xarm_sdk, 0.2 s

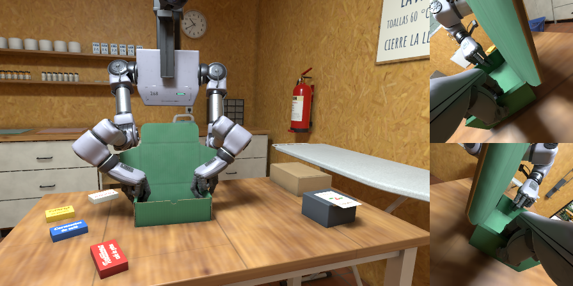R 525 -63 50, -9 8 -99, -12 99 9, 3, tips 13 40 123, 21 58 125, 5 58 125, -12 43 56, -28 40 51. L 497 157 53, 1 -2 -100, -14 99 -2, 11, tips 15 -35 123, 22 -61 124, 5 -61 123, -12 -43 56, -28 -40 51. Base. Camera 1334 123 380, -98 8 -17, 7 100 2
right.set_servo_cartesian([525.0, -62.5, 49.7, 174.6, -4.5, -172.8])
right.set_gripper_position(29)
right.move_thumb(13.2, 39.9, 122.7)
right.move_index(21.4, 57.9, 124.7)
right.move_middle(5.0, 58.3, 124.8)
right.move_ring(-11.8, 43.1, 55.8)
right.move_little(-27.7, 39.8, 51.1)
left.set_servo_cartesian([497.3, 156.6, 53.5, -178.8, 0.2, -172.0])
left.set_gripper_position(94)
left.move_thumb(15.4, -35.1, 123.4)
left.move_index(21.7, -60.6, 123.8)
left.move_middle(5.0, -60.8, 123.1)
left.move_ring(-11.8, -42.8, 55.5)
left.move_little(-27.8, -40.2, 50.6)
base.move(0.0, 0.0, 0.0)

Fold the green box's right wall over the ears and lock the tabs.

right.set_servo_cartesian([522.6, -63.7, 41.8, 174.9, -4.8, -173.1])
right.set_gripper_position(0)
right.move_thumb(19.0, 67.9, 108.7)
right.move_index(20.3, 41.0, 117.5)
right.move_middle(5.0, 43.0, 116.8)
right.move_ring(-11.9, 43.3, 56.5)
right.move_little(-27.3, 39.1, 51.6)
left.set_servo_cartesian([496.1, 160.7, 50.7, -171.2, 0.3, -172.0])
left.set_gripper_position(0)
left.move_thumb(19.3, -63.0, 109.1)
left.move_index(20.9, -46.8, 118.9)
left.move_middle(5.0, -50.6, 118.4)
left.move_ring(-11.7, -43.1, 56.2)
left.move_little(-27.6, -40.3, 51.0)
base.move(0.0, 0.3, 0.0)
